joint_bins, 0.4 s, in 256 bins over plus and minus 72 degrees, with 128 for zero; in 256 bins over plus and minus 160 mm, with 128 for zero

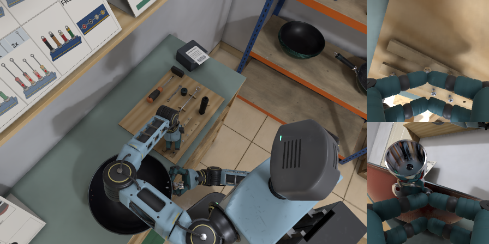R joints -16 2 -42 89 134 -40 -72, 305 169 62, 37 87 31, 83 -47 32, 0, tips 19 -7 109, 19 8 109, -19 6 110, -19 -7 113. L joints 84 24 -103 91 -85 70 23, 435 27 32, -13 -15 -98, 74 -67 0, 0, tips 19 6 109, 19 -8 109, -19 -6 108, -19 6 108. Torso joints 726. Base. Camera 105 348 1090, 32 -34 -88, -60 -80 9

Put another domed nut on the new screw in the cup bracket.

128 128 128 128 128 128 128 0 128 128 128 128 128 128 128 128 128 128 128 128 129 129 129 129 129 129 129 0 128 128 128 128 128 128 128 128 128 128 128 128 128 128 128 128
